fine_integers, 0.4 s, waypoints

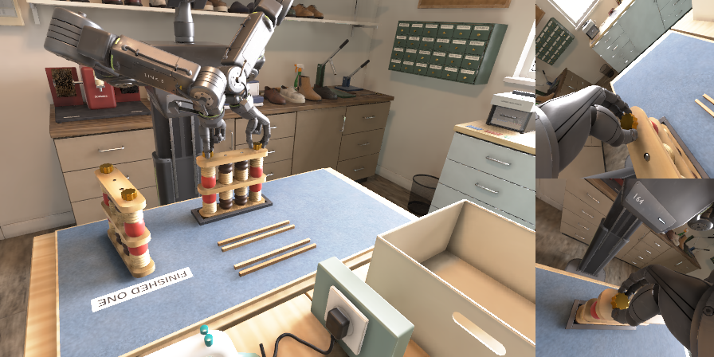R 427 -73 211, 6 -3 -100, -90 43 -7, 24, tips 12 20 104, 20 57 105, 5 57 105, -9 33 55, -18 33 50. L 426 75 211, 0 -7 -100, 8 -99 7, 22, tips 13 -21 105, 20 -57 106, 5 -56 106, -8 -33 55, -18 -33 50. Base. Camera 1161 -347 526, -75 48 -45, 51 86 5
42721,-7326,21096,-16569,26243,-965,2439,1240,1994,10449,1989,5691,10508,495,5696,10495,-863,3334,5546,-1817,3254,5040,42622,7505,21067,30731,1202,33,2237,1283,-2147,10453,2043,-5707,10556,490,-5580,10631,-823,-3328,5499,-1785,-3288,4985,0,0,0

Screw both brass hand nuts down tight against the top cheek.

42694,-7338,21051,-6582,30599,-1124,2258,1247,1879,10434,1993,5693,10513,494,5057,10500,-868,3339,5538,-1794,3247,5047,42613,7477,20994,29179,-9569,-360,534,1395,-3402,10076,1871,-4975,10366,479,-4715,10268,-823,-3328,5299,-1785,-3288,4785,2,8,-1
